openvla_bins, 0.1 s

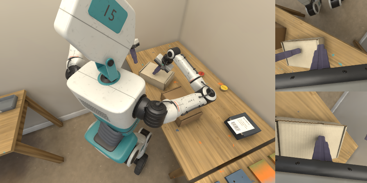R 131 -146 980, -33 32 89, -74 -67 -3, 0. L -14 -232 980, 27 78 56, -75 -20 63, 0. Base. Camera 794, -6 -60 -80

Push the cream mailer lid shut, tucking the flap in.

129 125 120 128 128 128 0 128 128 128 128 128 128 0 128 128 128
